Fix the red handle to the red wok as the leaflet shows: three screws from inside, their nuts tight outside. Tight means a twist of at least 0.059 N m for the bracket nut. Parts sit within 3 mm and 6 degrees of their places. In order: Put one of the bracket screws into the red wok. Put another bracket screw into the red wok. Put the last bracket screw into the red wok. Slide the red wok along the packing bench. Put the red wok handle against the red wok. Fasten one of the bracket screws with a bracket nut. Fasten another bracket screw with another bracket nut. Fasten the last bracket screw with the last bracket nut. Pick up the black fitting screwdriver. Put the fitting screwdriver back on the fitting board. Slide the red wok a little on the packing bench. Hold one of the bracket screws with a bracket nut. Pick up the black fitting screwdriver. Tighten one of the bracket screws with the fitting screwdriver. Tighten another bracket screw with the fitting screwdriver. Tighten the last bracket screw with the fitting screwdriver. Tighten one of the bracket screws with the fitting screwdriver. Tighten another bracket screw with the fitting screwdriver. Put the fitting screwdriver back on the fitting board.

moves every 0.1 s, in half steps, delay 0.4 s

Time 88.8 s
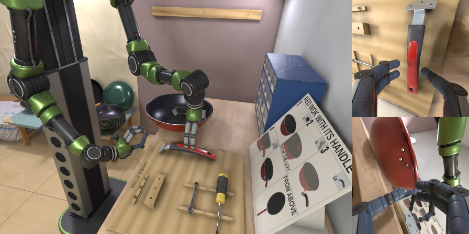C529 R470627448579459546474410464016t500483629i512517631m488516631e368571443 L516622421491593466526536590035t500526644i512474646m488474646e464565494

Lm500499500
Lt500496500i500504500m500505500
Li500505500
L499498503t500496500i500505500m500505500
Lt500496500i500505500m500505500
Lt500496500i500505500m500505500
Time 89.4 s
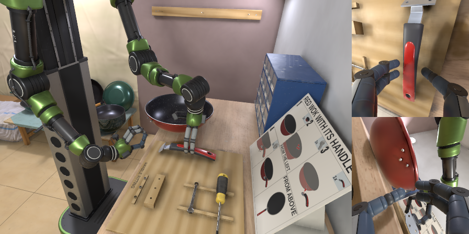C529 R470626448579459546474410464016t500483629i512517631m488516631e368571443 L516626421491594467526534590041t500530645i512471647m488472647e465564493

Lt500496500i500505500m500505500
Lt500496500i500501500m500505500
Lt500500501i500501500m500501500
Lt500491497i500508497m500508497
Lt500481492i500516494m500515494
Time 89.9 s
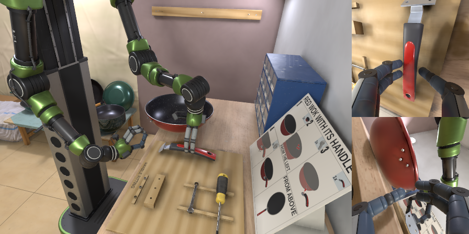C529 R470626448579459546474410464016t500483629i512517631m488516631e368571443 L516626421491594467526534590029t500524645i512477647m488478647e465564493

Lt500474488i500521492m500521492
Lt500476489m500520492
Li500521492m500521492
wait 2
R503496507 L499480503494502496500
R508494512 L499460503489504492500
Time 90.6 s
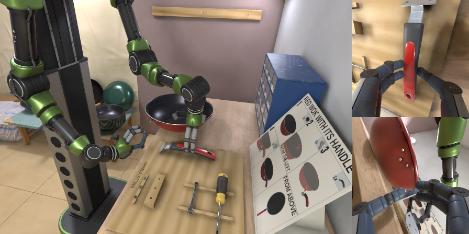C529 R470626448579459546474410464016t500483629i512517631m488516631e368571443 L516626421491594467526534590022t500520644i512480646m488481646e465564493

R512492516 L497444504485506487500
R513490518 L495440504485506487500
L488446499487510491500
L480454494491516495500
L468456489492526497500
L458452487493534499500
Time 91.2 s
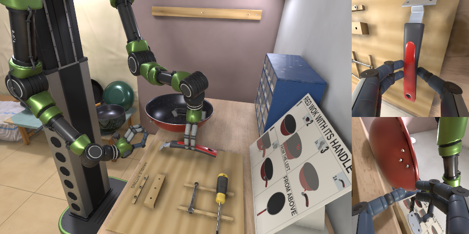C529 R471626449579459546474410464016t500483629i512517631m488516631e367571441 L516621421493593463528537588022t500520644i512480646m488482646e463566496

L450446484491540500500
L446442484491544500500
L445440487490546498500
L444442489492548497500
L445444491491548495500
